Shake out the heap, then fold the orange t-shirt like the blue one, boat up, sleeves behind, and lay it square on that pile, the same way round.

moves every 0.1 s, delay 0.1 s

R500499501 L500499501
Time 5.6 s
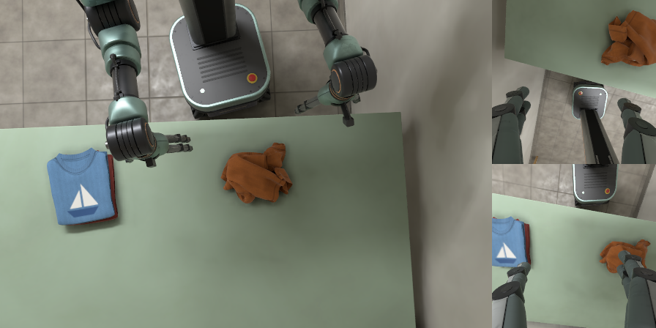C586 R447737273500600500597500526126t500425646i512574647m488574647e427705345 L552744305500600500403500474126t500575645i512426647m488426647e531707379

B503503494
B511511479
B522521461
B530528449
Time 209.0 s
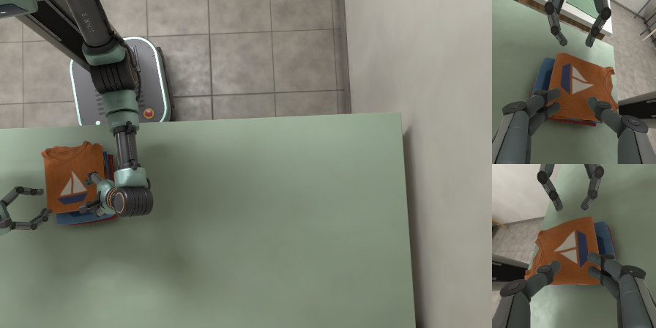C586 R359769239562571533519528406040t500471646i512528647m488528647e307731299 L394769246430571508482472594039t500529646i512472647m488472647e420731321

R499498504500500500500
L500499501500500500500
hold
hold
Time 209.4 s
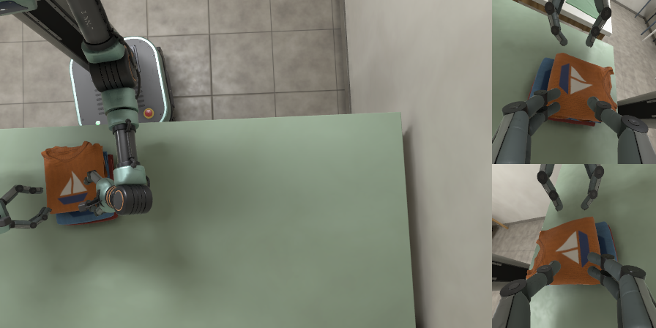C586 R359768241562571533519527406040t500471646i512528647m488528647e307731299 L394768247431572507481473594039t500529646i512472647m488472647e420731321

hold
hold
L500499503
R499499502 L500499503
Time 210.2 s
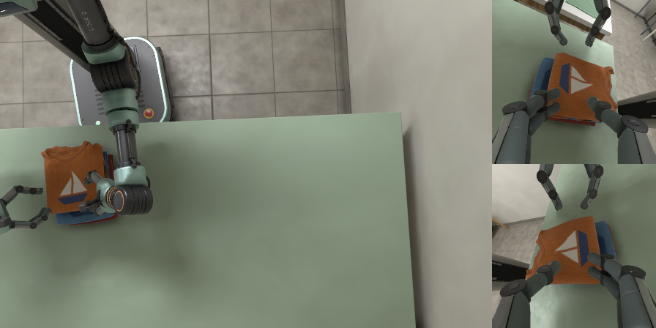C586 R359769240562571533519528406040t500471646i512528647m488528647e307731299 L394769247431572507482473594039t500529646i512472647m488472647e420731322

R500504491496500500500t500498500i500501500m500501500 L500504491496500499500t500502500m500499500
R500507489495500499500 L500507489495500499500
R501509491495501499500i500502500m500502500 L500508490495500499500i500498500m500498500
R501510493495500499500 L501509493495500499500
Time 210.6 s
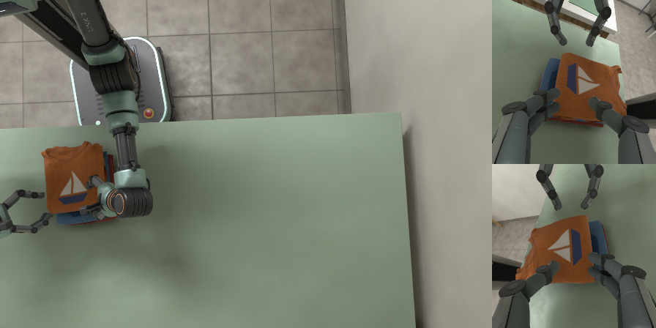C586 R359771236562572529519522404042t500470646i512529647m488529647e307731298 L394771243431572504481478596042t500530646i512471647m488471647e420730320

R501511495495500499500 L501511495495500499500
R500514497496500499500 L501516497496500499500
R500518498497500500500 L500519498497500500500
R500520498497500500500 L500519499498500500500
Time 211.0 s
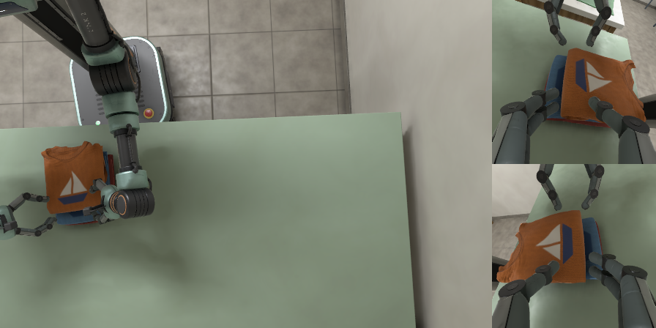C586 R359777234563573525519516403044t500469646i512530647m488530647e307731298 L395777241432573499481484597043t500531646i512470647m488470647e420730320

R501519499 L500518499498500499500
R500515501 L500515500
R500510501 L500511501
R500508501499500500500 L500508501
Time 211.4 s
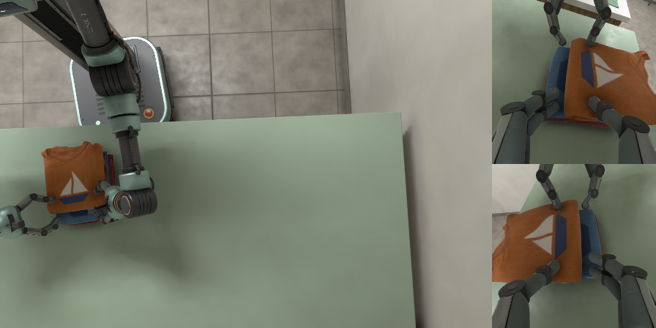C586 R360784233564574524519515403044t500469646i512530647m488530647e307730297 L395784240432574498481486597043t500531646i512470647m488470647e420730319

R500507501 L500507501
R500505501 L500505501
R499504502 L500504502
hold
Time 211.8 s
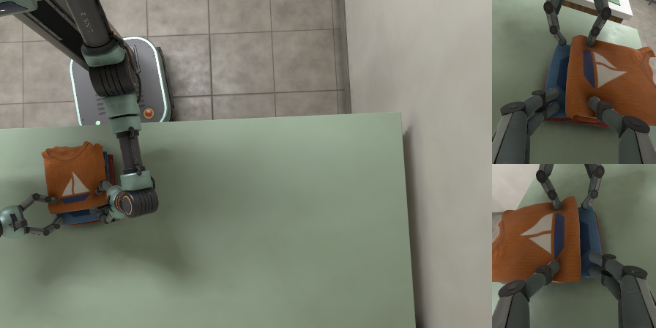C586 R360788233564574523519513403043t500469646i512530647m488529647e307730297 L395787240432574498481486597043t500531646i512470647m488470647e420729319

L500501502500500500500
Rm500501500 Lm500499500
Lt500501499
Rt500502499i500499499m500499500 Lt500499499i500501499m500501499
R500501503i500498499 L499500503t500495499i500504499m500504499
R499501504t500503500i500496500m500496500 L499500504t500490499i500507499m500507499
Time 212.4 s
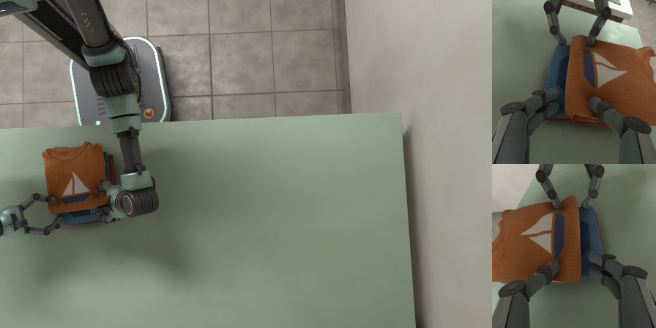C586 R360788233564574523519513403042t500470645i512529647m488529646e307730297 L395788240432574497481486597043t500531645i512471646m488471646e420730319

R499501506t500505499i500496499m500496499 L499500505t500484496i500512498m500512498
R499501506t500513497i500491498m500490498 L499500504t500483495i500514497m500514497
R499501506t500520493i500485496m500485496 L499499504t500486496i500512497m500512497
R499500505t500519493i500485496m500484496 L500499503t500497500i500504500m500504500
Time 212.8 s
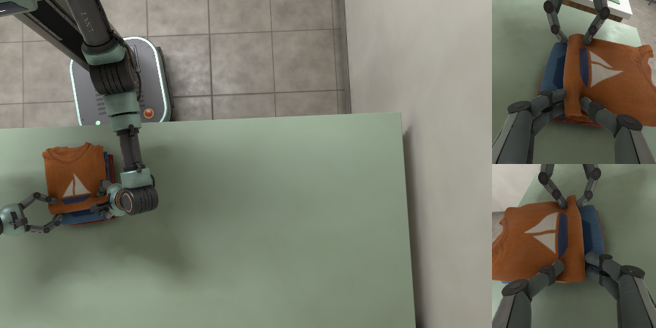C586 R360788234564574523519513403027t500479644i512522645m488523645e307731298 L394788242432574498481486597014t500514641i512483644m488483644e420730320

R499499504t500511497i500490498m500490498 L500499504t500503502i500499501m500500501
R499499504t500500502i500498501m500498501 L500499504t500504503m500498502
Rt500494504i500503502m500502502 L499500504t500504502i500498501
R499499503t500495503i500502502 L499500504t500505503i500496502m500496502
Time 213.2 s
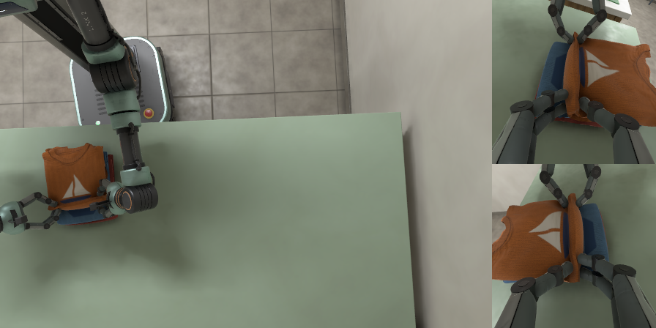C586 R359788236564574523519514403007t500490641i512513644m488514644e306732299 L394788243432574497481486597014t500515643i512484645m488484645e420731322

R500500503t500498502i500501501m500500501 Lt500499500i500501500m500501500
R500500503t500498501i500501501m500501501 L499500503t500494498i500506499m500505499
Lt500492497i500508498m500506498
Rt500499501m500501501 Lt500495499i500505499m500504499
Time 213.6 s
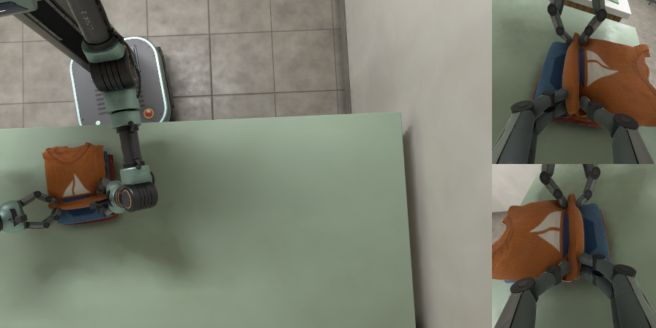C586 R359788236564574523519514403012t500486644i512515645m488515645e306732300 L394788244432574498481486597012t500514643i512485645m488485645e419732323

Rt500501500i500499500m500500501 Lt500498500i500502500
R500500502t500505499i500496499m500497500 Lt500501501i500499501m500500501
Rt500510496i500492497m500493498 Lt500499500i500501500m500502500
R500500503t500516492i500487495m500487495 L500499502t500496499i500503499m500504499
Rt500517491i500485494m500485494 Lt500494498i500505498m500505498
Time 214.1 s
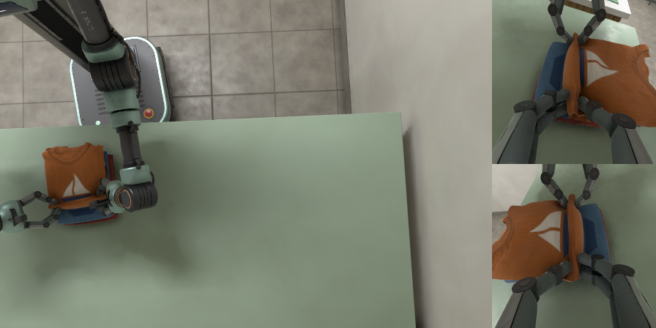C586 R359788236564574523519513403009t500488643i512514645m488514645e306732300 L394788244432574498481486597009t500513644i512486646m488486645e419732323

Rt500511495i500491497m500490497 Lt500493497i500506498m500507498
Rt500505498i500496499m500495499
Rt500506498i500495499 Lt500494498i500505499
R500499501t500509497i500493498m500493498
Rt500512495i500490497m500490497 L500499501m500506498
R500499501t500514493i500488495m500488495 Lt500494497i500506498
Rt500509496i500492497m500492497 Lm500507498
Rt500507497i500494498m500494498
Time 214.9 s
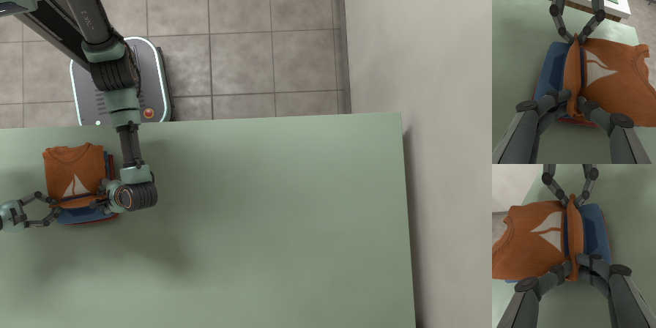C586 R359788237564574523519514403003t500491643i512511645m488511645e306732301 L394788244432574498481486597004t500510643i512489645m488489645e419732323

Lt500493498
hold
Rt500507497
Li500506498m500507498
Rt500508497m500493498 Lt500493497
Rt500511495i500491497m500491497
Lt500491496i500508497m500508497
Rt500512494i500490496m500490496 Lt500492497i500507498
R500499501t500515493i500488495m500488495 L500498501
R501496500t500513494i500489496m500489496 L500495500
R501492499t500507497i500494498m500493498 L501493499
R501491498 L501492498
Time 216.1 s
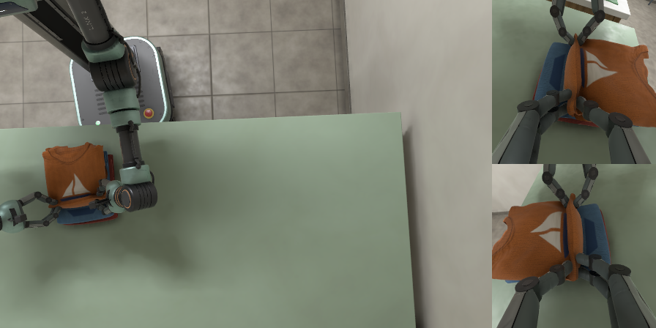C586 R359787237563574523519514403003t500491644i512510646m488511645e306732301 L394787244432574498481486597003t500509644i512490646m488489646e419732323

R501493497t500508497 L501493497
R502495496i500493497 L501495496
R502496496 L501496496
R501497496 L502497497
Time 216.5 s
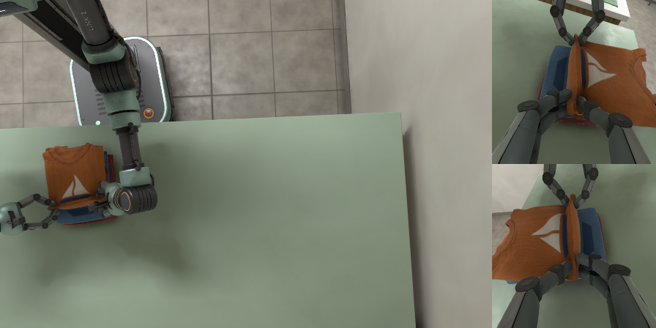C586 R360785235563574523519514403003t500490644i512510646m488511646e307732299 L395785242432574498481486597003t500509644i512490646m488489646e420731322

R501498497 L502498497
R501498497 L501498496
R502497496m500492497 L501498496
R502497495 L501498496
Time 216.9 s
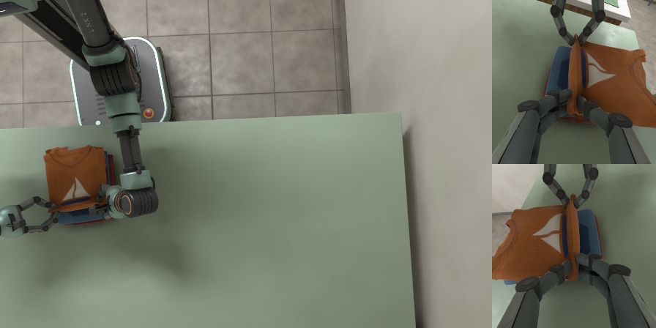C586 R360785233563574523519514403003t500490644i512510646m488511646e307730297 L395784240432574498481486597003t500509644i512490646m488489646e420730320

R501498495 L502498495
R501499495 L502498495
R501499495t500509496 L502499495
R501499498
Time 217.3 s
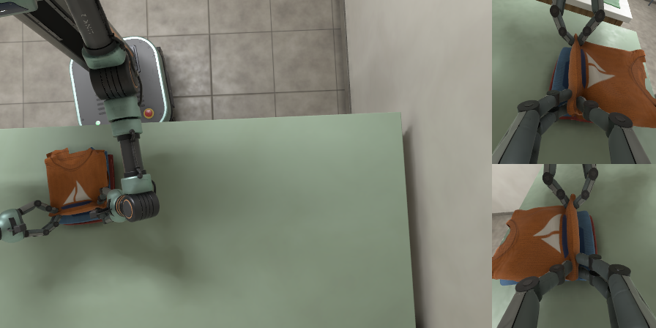C586 R361784230564574523519514403003t500490644i512510646m488511646e308729295 L396784237432574498481486597003t500509644i512490646m488489646e421728317

hold
hold
hold
hold
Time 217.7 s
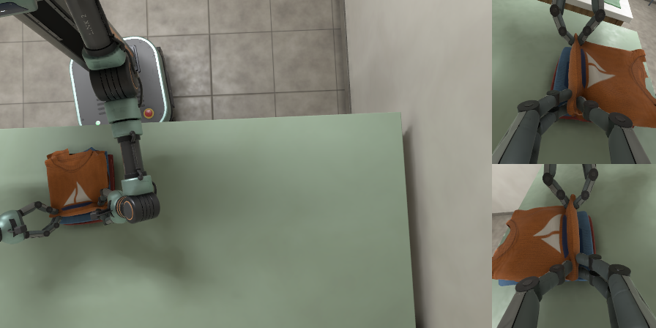C586 R361784230564574523519514403003t500490644i512510646m488511646e308728294 L396784237432574498481486597003t500509644i512490646m488489646e422728316

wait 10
R500500500 L500500500
R500502500501500500500 L500502500501500500500
R499503499502500500500 L500503499
R499504498 L500504499502500500500
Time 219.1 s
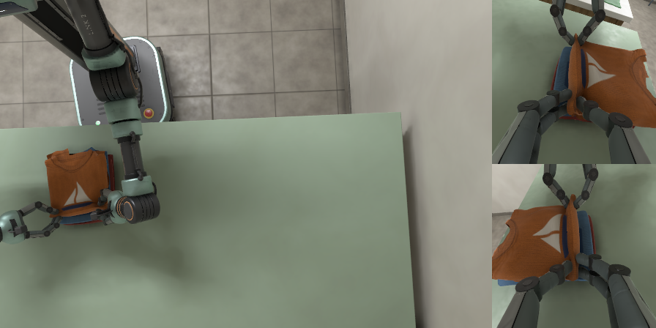C586 R361785230563574524519514403003t500490644i512510646m488511646e308728293 L396785237432574498481485597003t500509644i512490646m488489646e422727315

R499504499501501500500 L499504499
R499503500501501501500t500508497m500493498 L499502499501500500500m500507498
R499501500501500501500t500506497i500495498m500494498 L500501501t500494497i500505498m500506498
Rt500506498m500495498 L500500501t500495498m500505499
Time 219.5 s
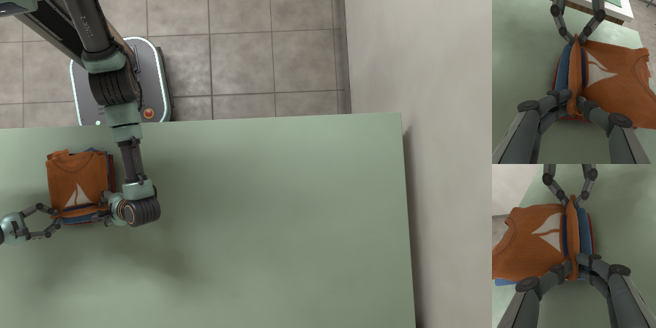C586 R361787229563573525518517403003t500490644i512510646m488511646e308726291 L396787236432574500481483597003t500509644i512490646m488489646e422725313

Rt500503499i500497499m500496499 Lt500497499i500503499m500503499
R500499501t500498500i500502500m500501500 Lt500503500i500498500m500499500
Rt500494501i500505501m500504500 L500499500t500506501i500495501m500496500
R500499500t500494501m500504500 Lt500506501i500495501m500496500
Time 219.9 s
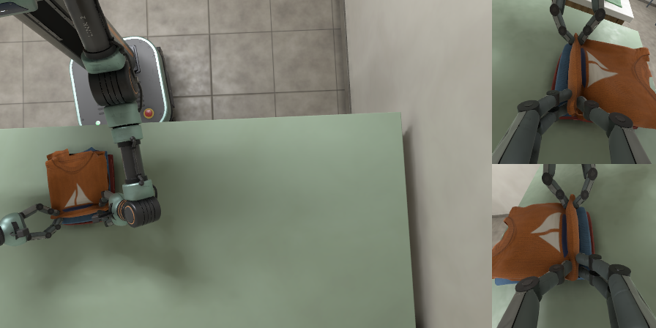C586 R361787229563573525519517403005t500489645i512511646m488512646e308726290 L396787236432574500481483597005t500511645i512489646m488489646e422725312

Rt500495501 Lt500505501m500496501
Rt500496500i500504500m500503500 Lt500505500i500496500m500496500
R500498501i500503500 L500498501t500503500
R500498500t500496500i500504500m500504500 L500498500t500503500i500496500m500496500
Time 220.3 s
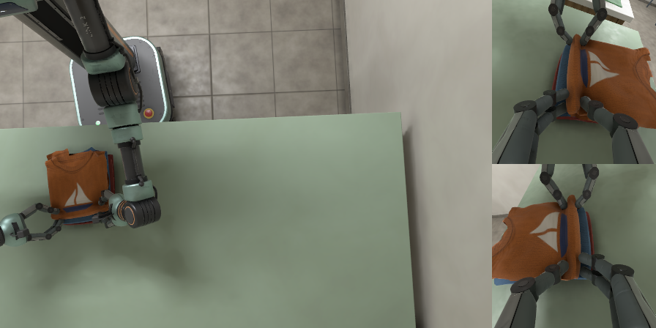C586 R361787228563573525519517403016t500483646i512516647m488516646e309725290 L396787235432574500481483597016t500518645i512484647m488484647e422725312

L500498499
R500499499t500496500i500504500m500504500 L500499499t500504500i500496500m500496500
R501499499m500503500 L500499499
R501498499t500496500i500504500m500504500 L500498499t500504500i500496500m500496500
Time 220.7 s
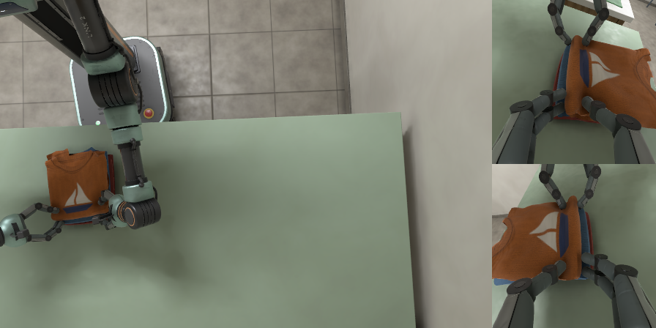C586 R361787228563573525519517403022t500480645i512519647m488519646e309725289 L396787235432574500481483597022t500520645i512481647m488481647e422724311

R500498499i500504500m500504500 L500498499t500503500
R500498499t500496500i500504500m500504500 L500498499t500504500i500496500m500496500
R500498498t500496500i500504500m500504500 L500498499t500504500i500496500m500496500
R501498498t500496500i500504500m500504500 L501498498t500504500i500496500m500496500
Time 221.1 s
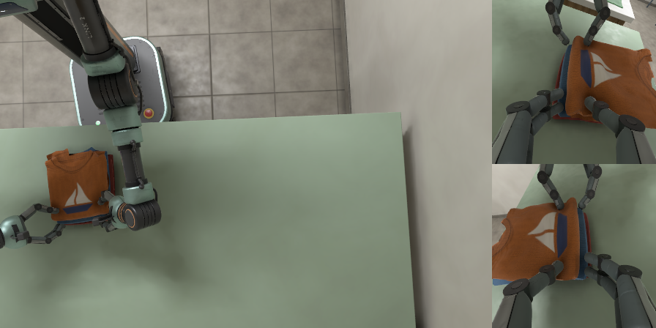C586 R361787227563573525519517403032t500475645i512524647m488524646e309724288 L397787234432574500481483597031t500525645i512476647m488476647e423723310

R500498498t500497500i500504500m500504500 L501498498t500504500i500496500m500496500
R500498498t500496500i500504500m500504500 L501498498t500504500i500496500m500496500
R500498498i500503500m500504500 L500498498i500496500m500496500
R501498498i500502500 L500498498t500502500
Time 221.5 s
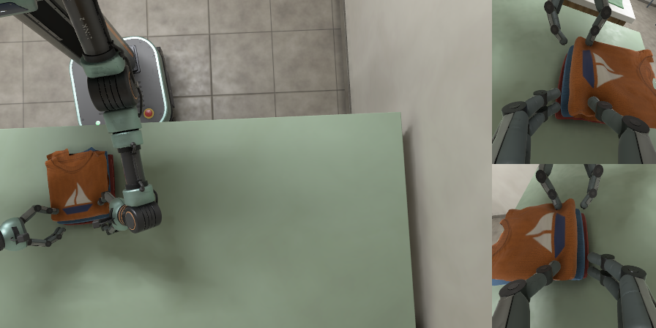C586 R362786225563573525519517403041t500471646i512529647m488528646e309722286 L397786232432573500481483597041t500530645i512471647m488471647e423722308

Li500499500m500499500
Rt500499500
hold
hold
hold
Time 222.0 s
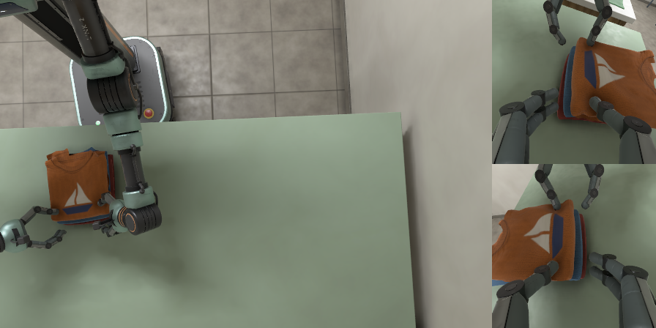C586 R362786224563573525519517403046t500468646i512530647m488531646e310721285 L397786231432574500481483597045t500532645i512469647m488469647e423721307

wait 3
R498493501499500499500t500499500i500502500m500501500 L502493502t500501500i500499500m500499500
R496486501498500499500t500498500i500503500m500502500 L503486502498500500500t500502500i500498500m500498500
R494483501498500500500i500502500 L505482502497500500500t500502500
R494482502497500500500t500497500i500503500m500503500 L505481503497500500500t500503500i500497500m500497500
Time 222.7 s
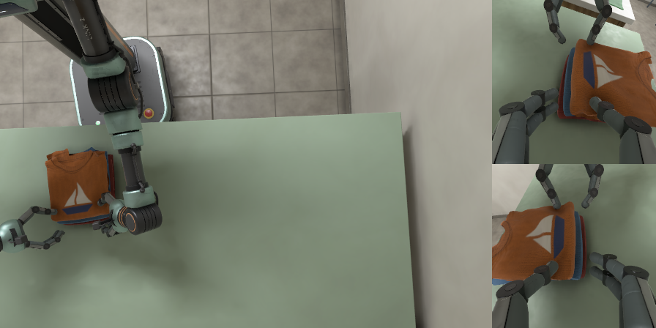C586 R361784224564573524519516403047t500467645i512532647m488532646e309723287 L398784231432574499481484597047t500532645i512469647m488469647e423722309

R494480503495500500500i500502500m500502500 L505480505496500499500
R493477505493500500500t500497500i500503500m500503500 L506477508494500498500t500503500i500497500m500497500
R491475509492500500500 L506476512493500497500
R489475513492500500500t500497500i500503500m500503500 L505476516492500497500t500503500i500497500m500497500
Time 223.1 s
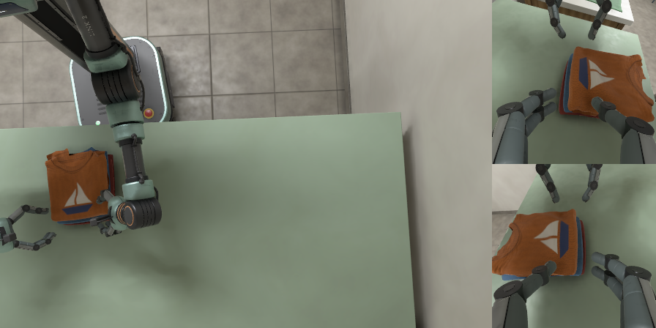C586 R359777225563575520519510402052t500465645i512534647m488534646e306727292 L400777232433574495481489598051t500535645i512466647m488466647e423727315

R489479515493499500500t500498500 L505479518492500497500
R490483515493499500500t500498500i500502500m500503500 L505483518493500498500t500503500i500497500m500497500
R490489516492500499500i500502500m500502500 L504488518493500498500t500502500i500498500m500498500
R490493517492500499500t500498500i500502500m500502500 L504492519493500498500t500502500i500498500m500498500
